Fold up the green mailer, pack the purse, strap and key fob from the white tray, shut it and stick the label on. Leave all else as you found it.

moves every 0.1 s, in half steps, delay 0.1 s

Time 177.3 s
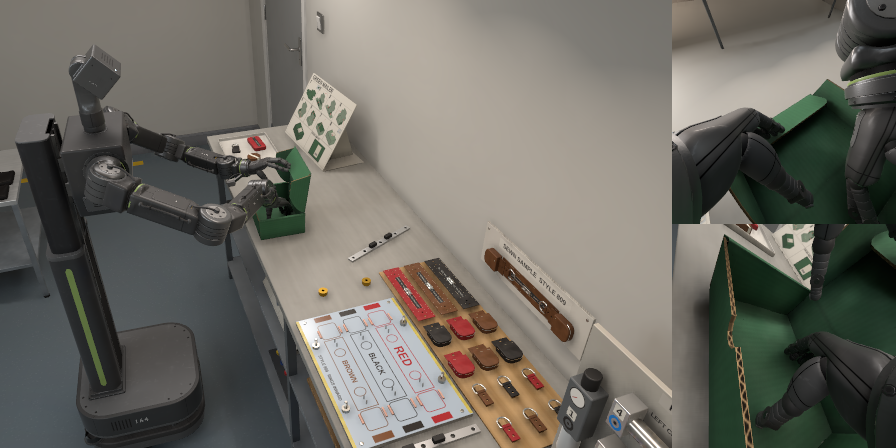C533 R450774681502600502545498589081t513493603i518589604m504588605r489590602l476588586e415720590 L453742698583552482449585512080t512510603i517414605m503411605r490409602l477414587e343740752

L456496493501504511500
L420488487503508518500
L391484482505512525500
Rm499498501 L395486481506512523500m500499500
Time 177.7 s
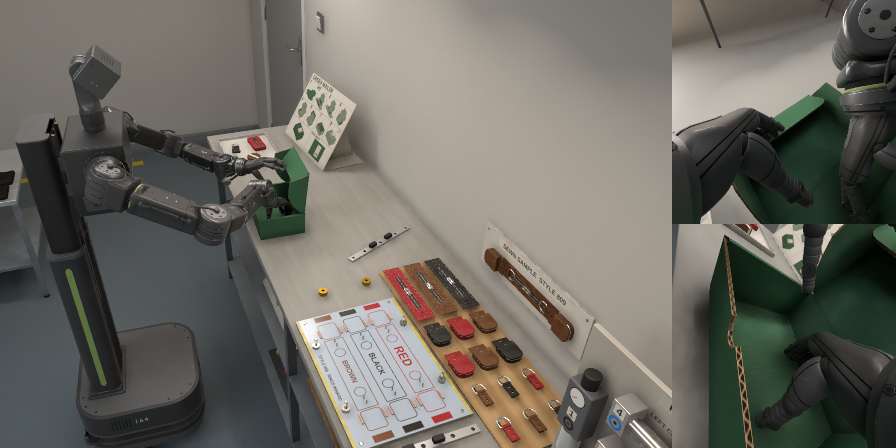C533 R450774681502600502545497589081t513493603i518589604m504588606r489590602l476588586e415720590 L447741697581556481446583513080t512510603i518413605m503413605r489411602l477414587e341736756

L429492487m500498500r500502501
L464498494502504509500m500497500r500498500
Rm499499501 Lr500497499
hold
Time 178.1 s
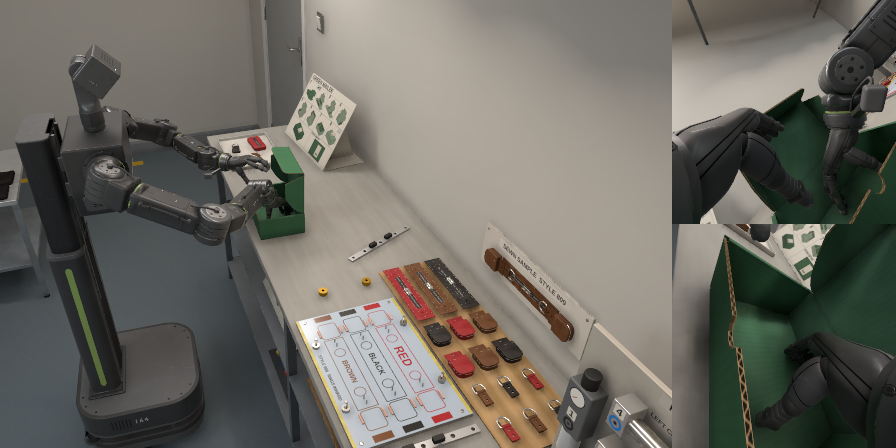C533 R450774681501600502545498589081t513493603i518589604m504588605r489590602l476588586e415720590 L434740694574564479439577518080t512510603i518413605m503412605r489413603l477414587e336729763

hold
hold
Rm499500501
hold
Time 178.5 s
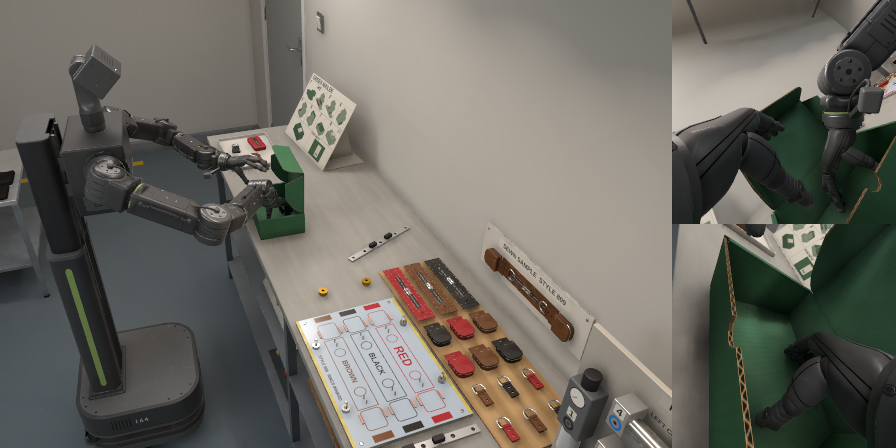C533 R450774681501600502545498589081t513493603i518589604m504588605r489590602l476588586e415720590 L434740694574564478438577518080t512510603i518413605m503411605r489411602l477413586e336729763

hold
hold
Rm499501501
hold
hold
hold
hold
Rm498502501
hold
hold
hold
hold
Rm498503501
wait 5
Rm499504501
hold
hold
hold
R493474496m498504500 L499500504504496516500
R485434494495504503500 L497500510505490531500e528446517
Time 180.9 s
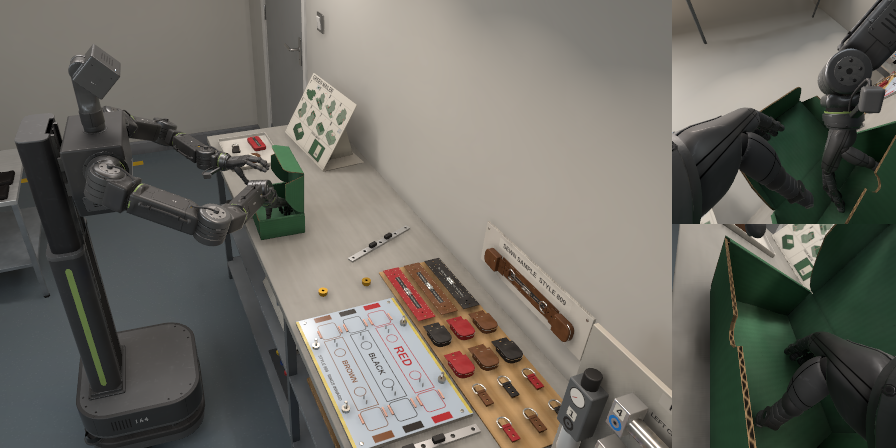C533 R449774681502600502545497589081t513493603i518589604m503589606r489590602l476588586e415720589 L434740694573564479438576518080t512510603i518413605m503411605r489411602l477413586e336729763

R476398482495506503500t500498500m499502499 L494500513508486542500
R464384466498508501500t499497500m501498499e511442457 L488500511511486547500
R451392446499512502500t499497500m502497499 L485500510511486547500
R446406428500514500500 L486502511512486550500
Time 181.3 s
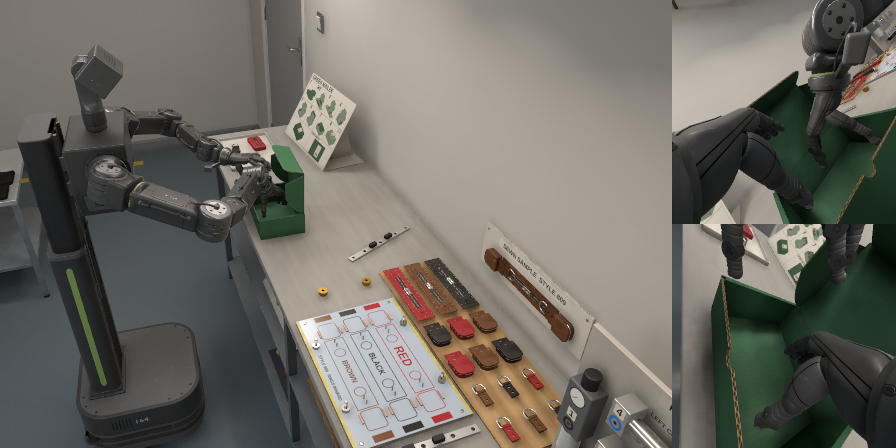C533 R446760678501600500548500588081t513491603i518589604m502591605r489590602l476588586e416714585 L433741697558580486422560516080t512510603i518413605m503411605r489411602l477413586e340720766

R460430409499506502500 L487504515510488549500
R477452393499496502500 L485506523510490549500
R496470380498486501500 L476508539511500547500
R507480373500480500500 L469510555511508547500
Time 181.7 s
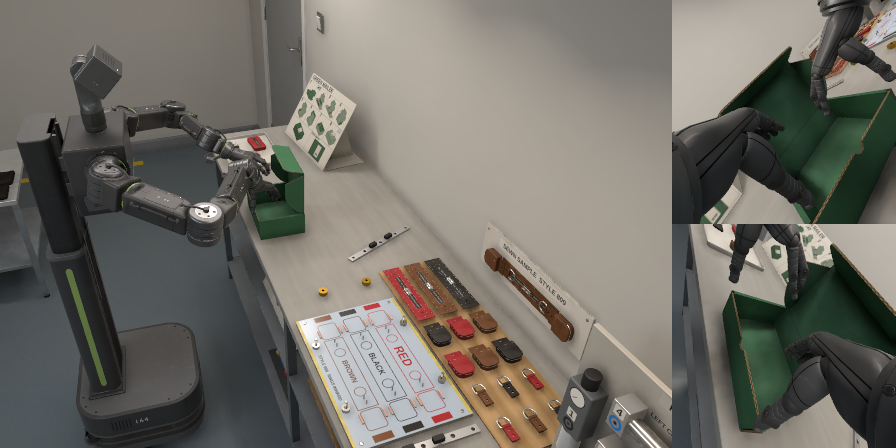C533 R440749663500600500550499587081t513490603i518589604m504590605r489590602l476588586e414708571 L430742700535593495408536513080t512510603i518413605m503411605r489411602l477413586e346712766

R511484370500478500500 L463510575508510542500
R514486369500476500500 L463510589504504535500
R514488369499476502500 L468508609501492523500e438468527
R514488375499476502500 L471506627500480515500e425474528
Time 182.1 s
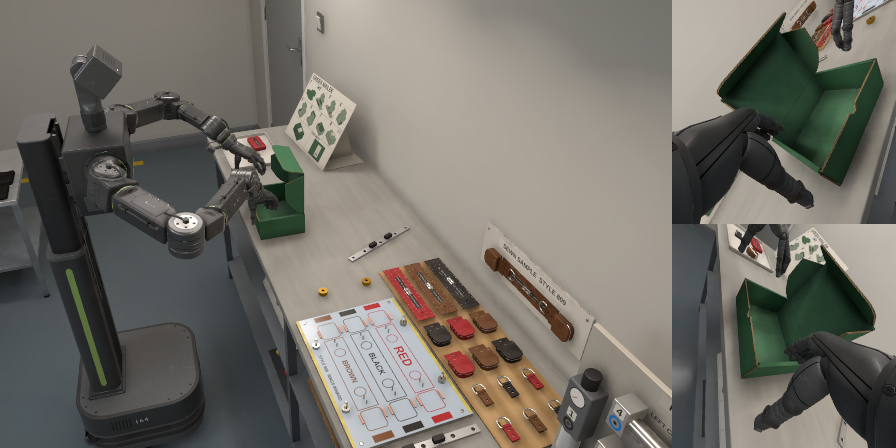C533 R442747643501600500539499592081t513490603i518589604m504590605r489590602l476588586e406705554 L424744712513599498403514518080t512510603i518413605m503411605r489411602l477413586e342704769

R510490409 L472506638500470506500e420480524
R505494449500490500500 L474506643501466504500e423480521
L486508644501468504500e437486515
L500508646501472504500i500499500m500501500
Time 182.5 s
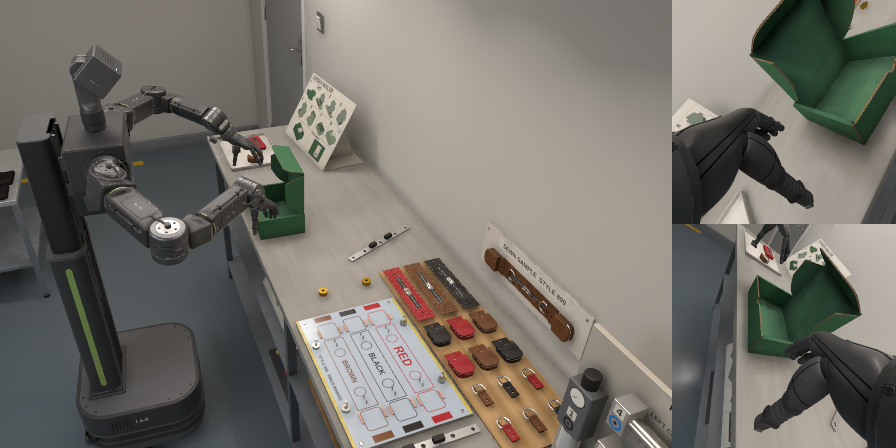C533 R444745629500600501530499595081t513490603i518589604m504590605r489590602l476588586e398702544 L420745734509600499400509502080t512510603i518413605m503411605r489411602l477413586e329701774

L513510646501476504500
L517512645501478504500t500499501r500501500l499500500
L519512646501478504500
L521510646501478504500i500501500m500501500r500501500
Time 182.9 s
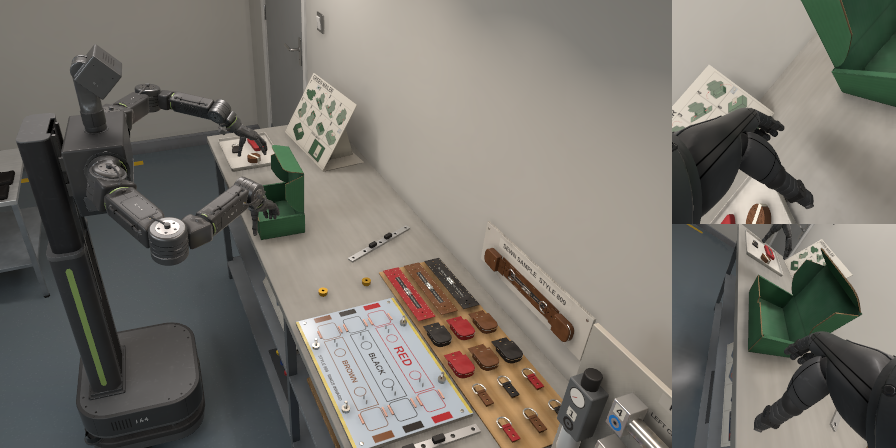C533 R444745629500600500530500595081t513490603i518589604m504590605r489590602l476588586e398702544 L422747758506600500401506489080t512510603i518412605m503411605r489411602l477414587e323699775

L522510644501478504500l500499500
L522512644501480504500i500501500r500501500
L522512642501480504500t500499500m500501500
L522512644501480504500i500501500r500502500l500501500e562506487
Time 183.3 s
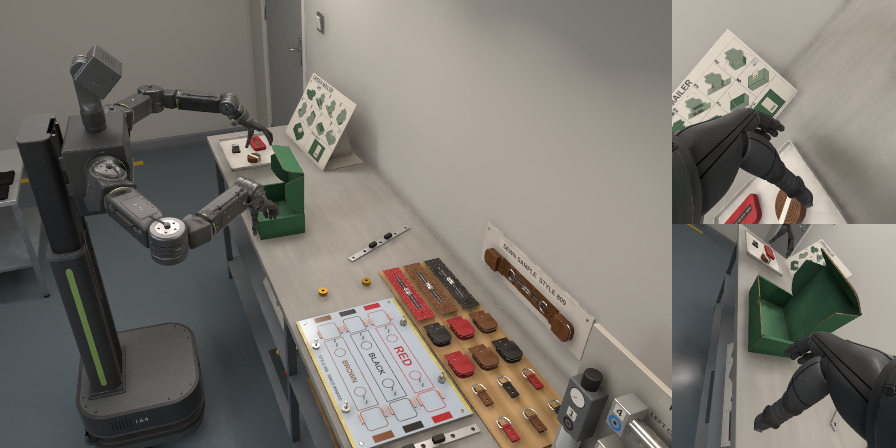C533 R444745629500600500530500595081t513490603i518589604m504590605r489590602l476588586e398702544 L426749782503600500403503477080t512509604i518413605m503412605r489412602l476414587e326700774

L524512643501478504500t500499501m500502500e575504480
L522510636501480504500
R499500498 L515508596501484502500
hold
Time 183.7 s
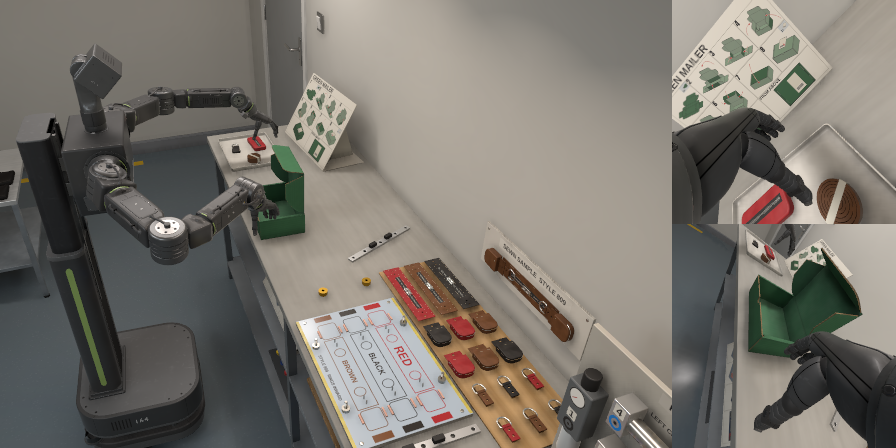C533 R444746629500600500530500595081t513490603i518589604m504590605r489590602l476588586e398702544 L429751806500600499406500466080t512508604i518414605m503414605r489414602l476415587e336701772

L504500516
hold
hold
hold
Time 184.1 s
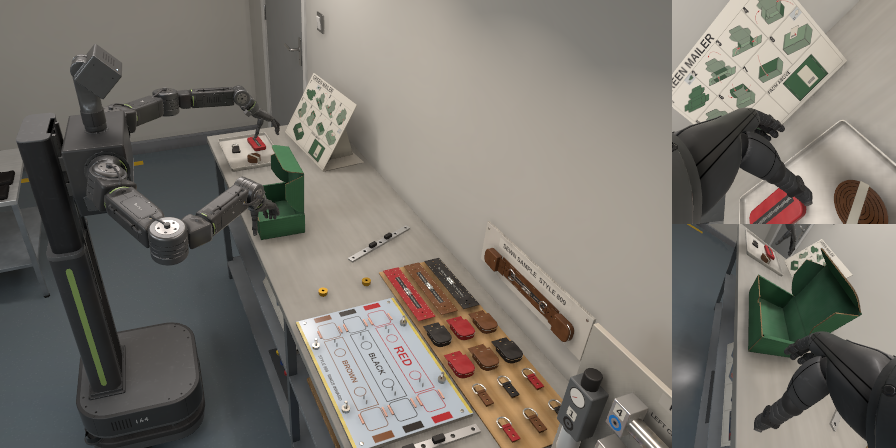C533 R444745629500600500530500595081t513490603i518589604m504590605r489590602l476588586e398702544 L430752810500600499407500463080t512508604i518414605m503414605r489414602l476415587e341701770

hold
hold
L495496496
R496498499 L495496496
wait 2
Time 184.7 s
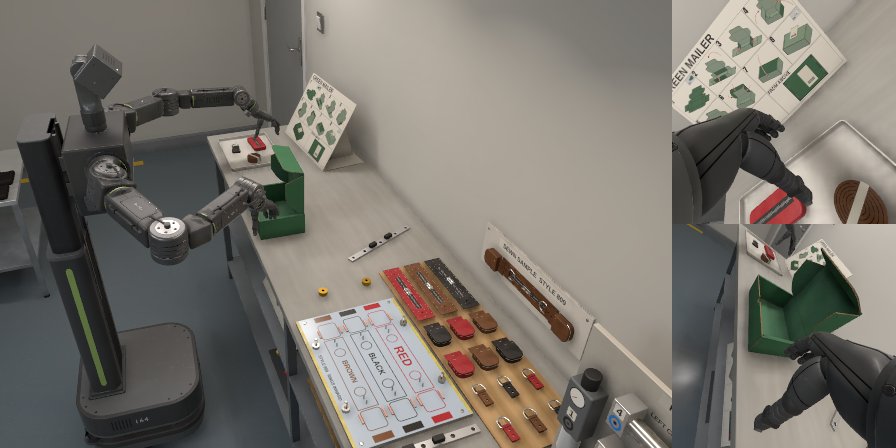C533 R444745629500600500530500595081t513490603i518589604m504590605r489590602l476588586e398702544 L430751810500600500407500463080t512508604i518414605m503414605r489414602l476415587e340701770

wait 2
R499500498
R500500492 B500502501
R500500485500502500500 B500505502
R502498478 B500507503
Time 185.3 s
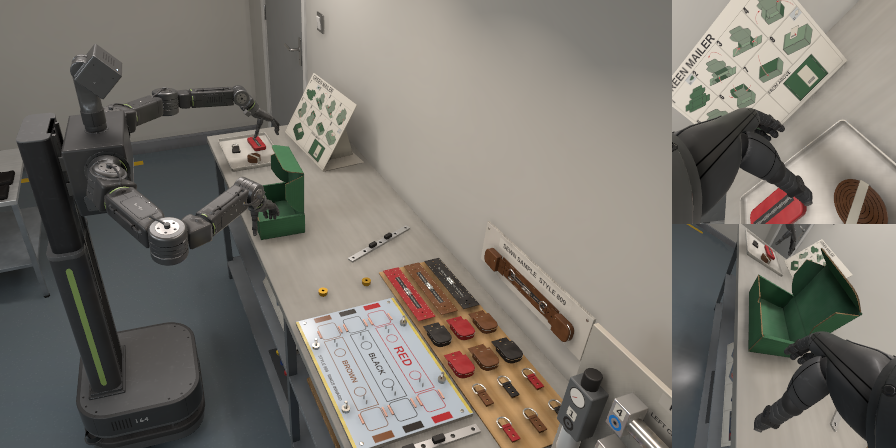C533 R444746629500600500530500595081t513490603i518589604m504590605r489590602l476588586e397702544 L430751810500600500407500463080t512508604i518414605m503414605r489414602l476415587e340701771

R502498471 B500509504
R505498464500502500500 B500512504
R507498456 B500514505
R507498452500504500500 B500514506
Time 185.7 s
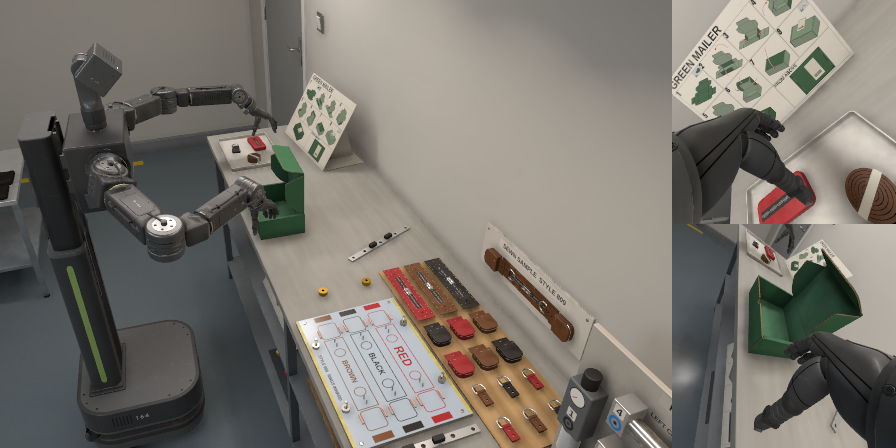C533 R444745629500600500530500595081t513490603i518589604m504590605r489590602l476588586e395702546 L426751815500600500407500462080t512508604i518414605m503414605r489414602l476415587e338701775

R508498448 B499515506
R509500446498504499500 B499515506
R509500446 B500515506
R508500450500504500500 B500514506
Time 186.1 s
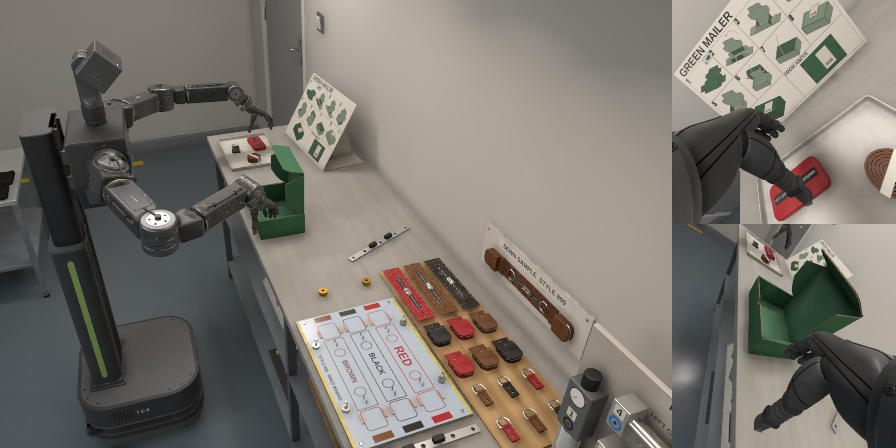C533 R444745630500600500530500595081t513490603i518589604m504590605r489590602l476588586e391701550 L421751824500600500408500461080t512508604i518414605m503414605r489414602l476415587e333701781

R507500454 B500513505
R506498458 B500511504
R504498463500502500500 B500509503
R503500472 B500506502
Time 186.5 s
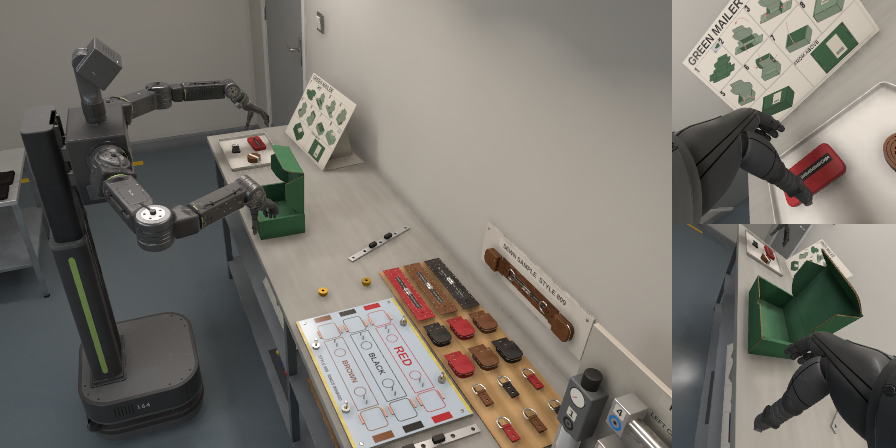C533 R444745630500600500530500595081t513490603i518589604m504590605r489590602l476588586e387699554 L417752831500600500409500459080t512508604i518414605m503414605r489414602l476415587e330701787

R503500480 B500504502
hold
hold
hold
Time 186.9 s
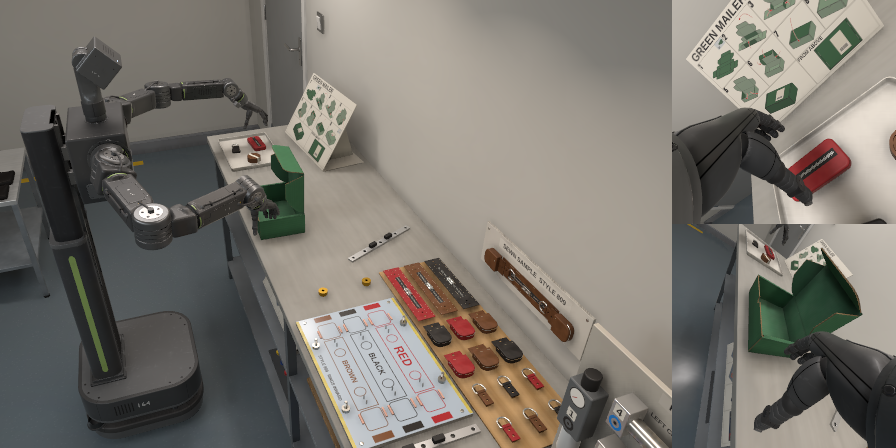C533 R444745629500600500530500595081t513490603i518589604m504590605r489590602l476588586e385699555 L416751832500600500409500459080t512508604i518414605m503414605r489414602l476415587e328701789

hold
hold
hold
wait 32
L497538501
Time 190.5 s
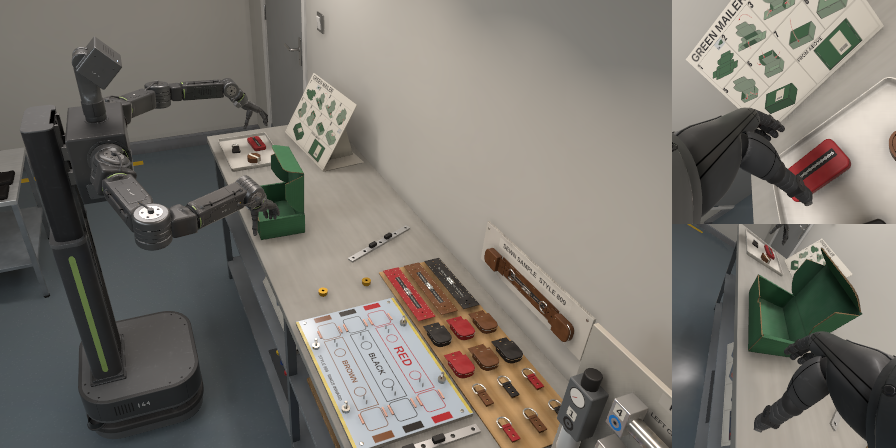C533 R444745629500600500530500595081t513490603i518589604m504590605r489590602l476588586e385699555 L416751832500600500409500459080t512508604i518414605m503414605r489414602l476415587e328701789

L497576501
L497598503
L497596503
L496578501
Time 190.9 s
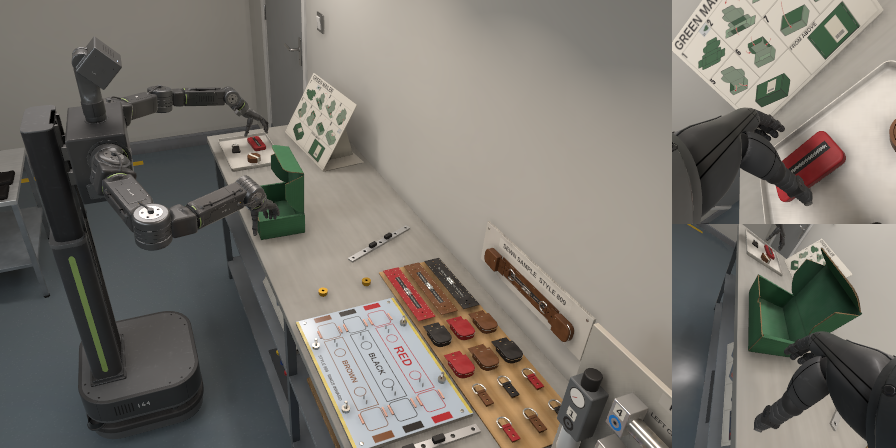C533 R444745629500600500530500595081t513490603i518589604m504590605r489590602l476588586e385699555 L416763833500600499409500459080t512508604i518414605m503414605r489414602l476415587e330705787

L496560501
L496536499
hold
hold
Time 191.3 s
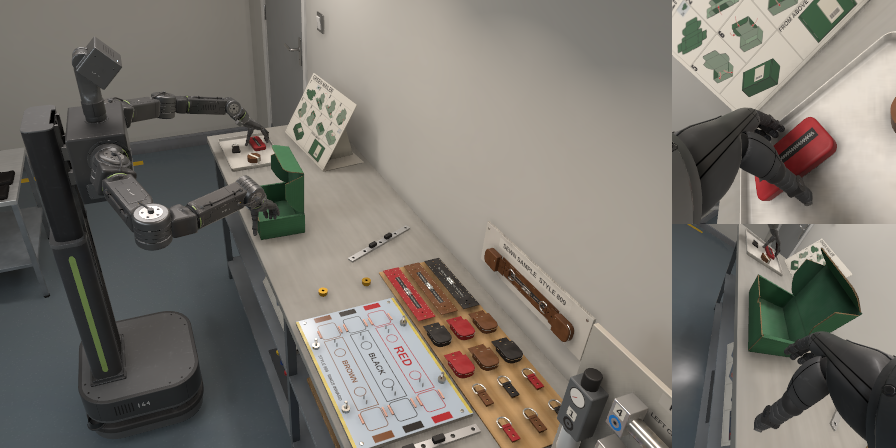C533 R444745629500600500530500595081t513490603i518589604m504590605r489590602l476588586e385699555 L416772833500600500409500459080t512508604i518414605m503414605r489414602l476415587e333711785

Lt500498501i500505501m500503500r500504500l500514505
Lt500496501i500507501m500505500r500506500l500518505
Lt500497500m500505500r500506500
Lt500496500i500505500m500505500r500506500l501508501
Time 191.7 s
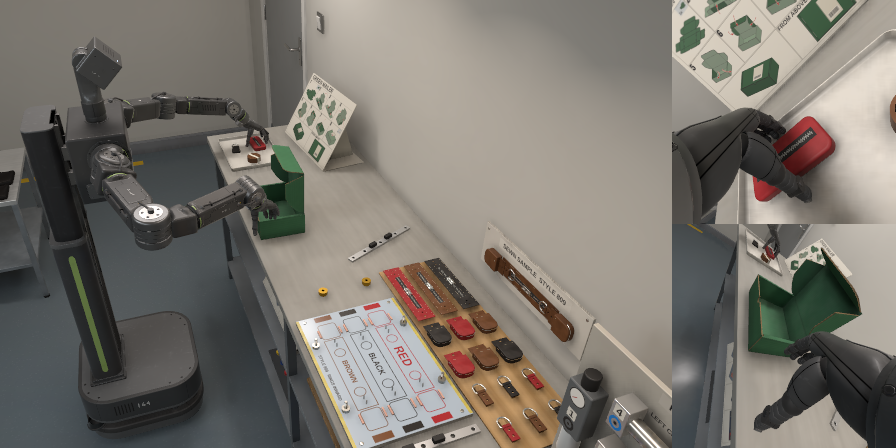C533 R444745629500600500530500595081t513490603i518589604m504590605r489590602l476588586e385699555 L416773833500600500409500459074t512505605i518419606m503418605r489418602l476429591e333711785

Lt500497500i500504500m500505500r500506500l500506500
Lt500496500i500504500m500505500r500506500l500505500
Lt500496500i500504500m500505500r500506500l500505500
Li500504500m500505500r500506500l500505500
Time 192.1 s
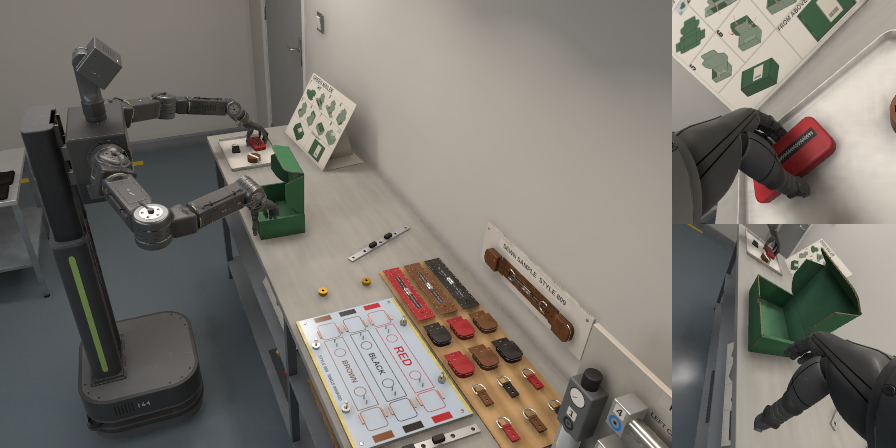C533 R444745629500600500530500595081t513490603i518589604m504590605r489590602l476588586e385699555 L416773833500600500409500459064t513501605i518424606m503423605r489425602l477436592e333711785

Lt500497500i500504500m500505500r500505500l500505500
Lt500497500i500504500m500505500r500505500l500505500
Lt500501500i500504500m500505500r500505500l501500500
Li500504500m500505500r500505500l500499500
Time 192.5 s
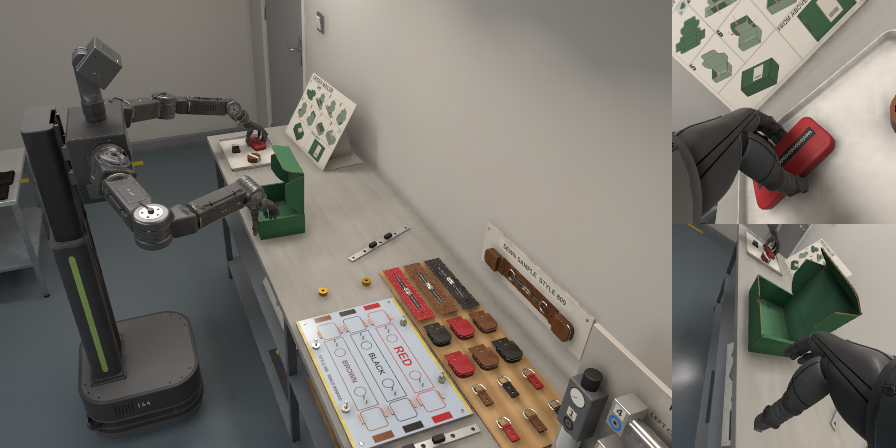C533 R444745629500600500530500595081t513490603i518589604m504590605r489590602l476588586e385699555 L416773833500600500409500459055t513498605i518429606m503429605r489432602l476441592e333711785

Li500504500m500505500r500505500
Li500504500m500505500r500505500
Lt500501500i500505500m500505500r500505500
Li500505500m500505500r500499500
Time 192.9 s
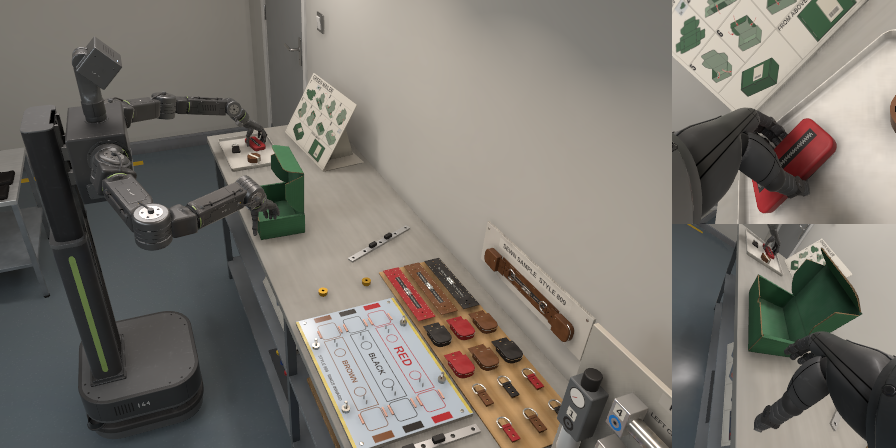C533 R444745629500600500530500595081t513490603i518589604m504590605r489590602l476588586e385699555 L416773833500600500409500459054t513501605i518433606m503435605r489437602l477440592e333711785

Lt500498500i500501500m500500499r501500500l500498500
Lt500492501i500501500r500501500
Lt500486501i500503499m500500499r500501500
Lt500486501i500506499m500503500r500501500l501500500
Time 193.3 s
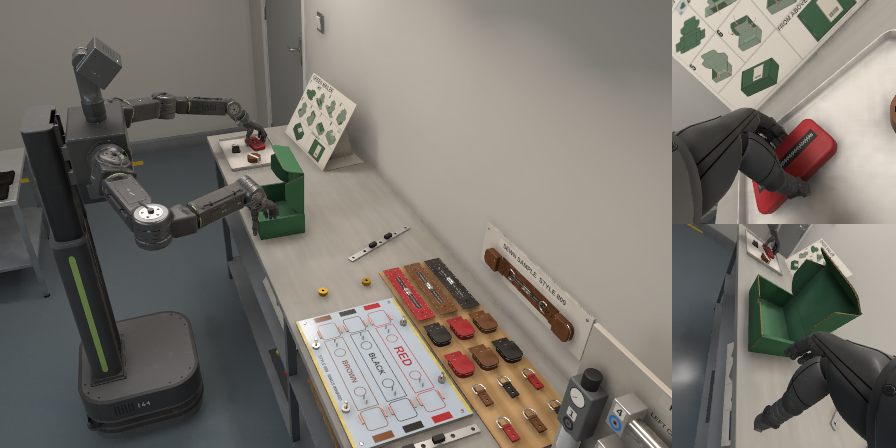C533 R444745629500600500530500595081t513490603i518589604m504590605r489590602l476588586e385699555 L416773833500600500409500459053t513501605i518434606m503435605r490438602l476438592e333711785

Lm500504500r500502500
Li500507499l500501500
Lm500504499
Lr500503499
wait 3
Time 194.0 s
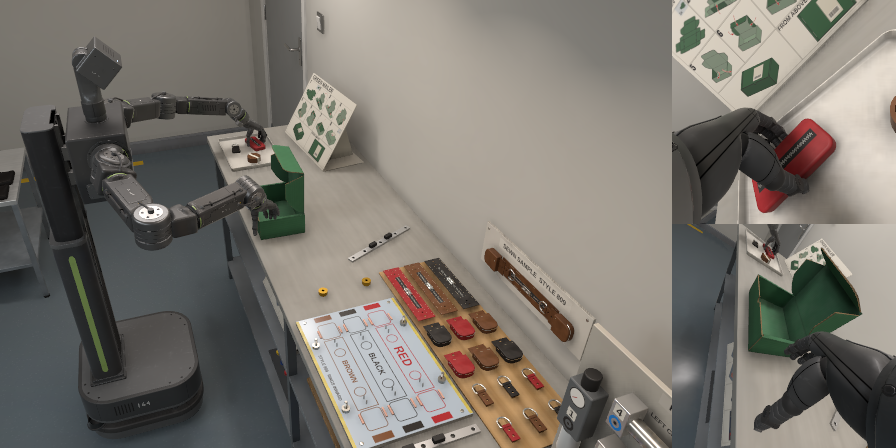C533 R444745629500600500530500595081t513490603i518589604m504590605r489590602l476588586e385699555 L416773833500600500409500459050t513499605i518435605m503437605r489438602l477439592e333711785

hold
L496498499
hold
hold
L498498499
L498498499
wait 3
L498464493
L499428485
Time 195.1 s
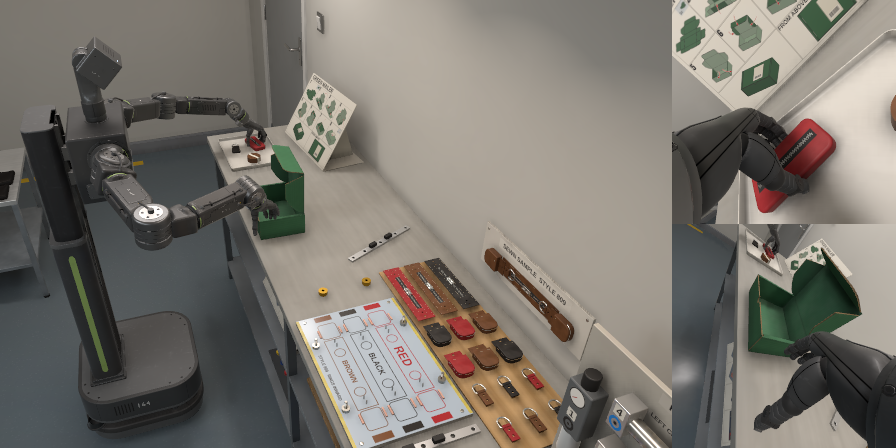C533 R444745629500600500530500595081t513490603i518589604m504590605r489590602l476588586e385699555 L415773833500600500409500459050t513499605i518435605m503437605r489438602l477439592e333711785

L499392472
L497382454e455442525
L498404421501506498500
L501440390501512498500t499489500i499506499
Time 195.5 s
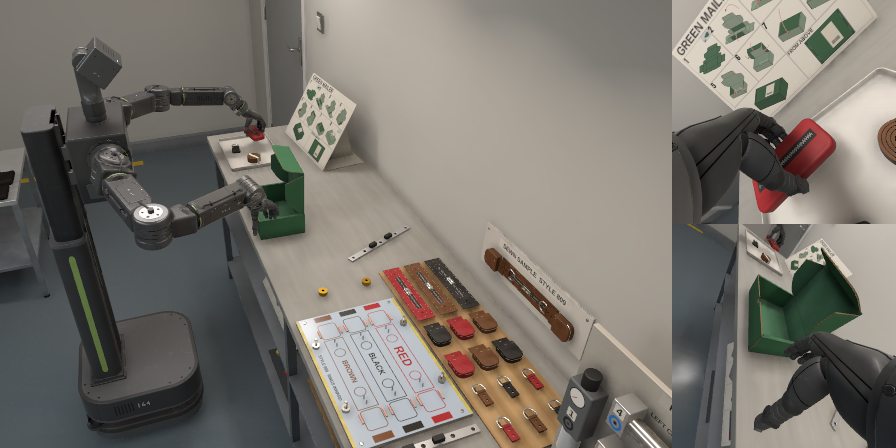C533 R444745629500600500530500595081t513490603i518589604m504590605r489590602l476588586e385699555 L416757828500600500409500459050t513499605i518435605m503437605r489438602l477439592e327705789

L500470367499516496500
L502486355499518496500
L502490350499520496500
L502492350499520496500
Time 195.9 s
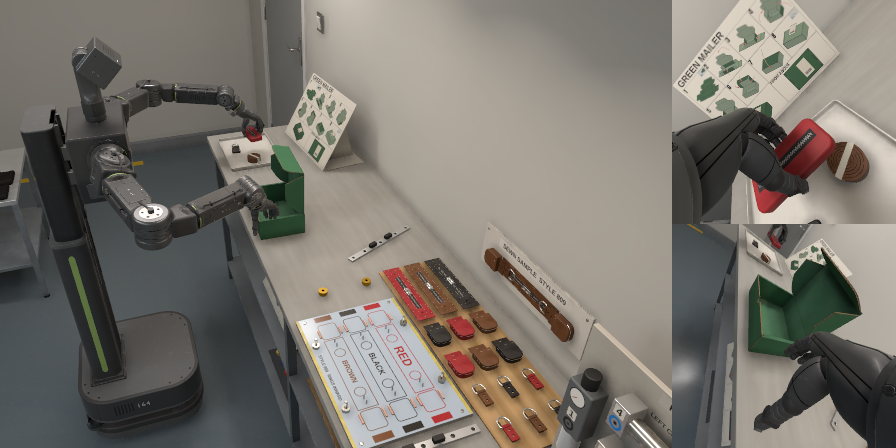C533 R444745629500600500530500595081t513490603i518589604m504590605r489590602l476588586e385699555 L416751808502600501406503467050t513499605i517435605m503437605r489438602l477439592e319701791

L502492350499520496500e502494501
L500492349499520497500e509496499
L502492350499520497500
L503490348499522496500
